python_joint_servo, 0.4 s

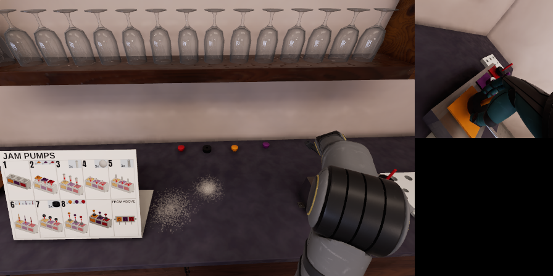R joints 11 14 -20 104 -34 44 74, 421 -287 141, 1 2 -100, 12 -99 -2, 38, tips 12 14 104, 18 65 105, 3 64 105. Torso joints 578. Base. Camera 24 155 662, 78 -3 -63, -4 -100 0
arm.servo_j([0.198, 0.248, -0.350, 1.823, -0.590, 0.771, 1.292])
arm.gripper.move(0.038)
arm.move_thumb(0.012, 0.014, 0.104)
arm.move_index(0.018, 0.065, 0.105)
arm.move_middle(0.003, 0.064, 0.105)
torso.move(0.578)
base.move(0.000, 0.000, 0.000)

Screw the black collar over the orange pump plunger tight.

arm.servo_j([0.148, 0.687, -0.489, 1.235, -0.296, 1.517, 1.967])
arm.gripper.move(0.023)
arm.move_thumb(0.015, 0.023, 0.103)
arm.move_index(0.017, 0.058, 0.104)
arm.move_middle(0.004, 0.060, 0.104)
